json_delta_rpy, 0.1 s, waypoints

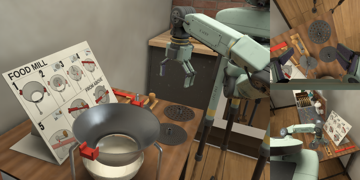R 456 -166 150, 0 0 -100, 0 100 0, 120. Base. Camera 1132 328 497, -62 -66 -44, -74 67 4

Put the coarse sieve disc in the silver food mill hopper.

{"arm": {"position": {"x": -0.1, "y": -0.4, "z": -0.1}}, "base": {"forward": 6.7, "left": 27.3, "turn_left": -0.9}}
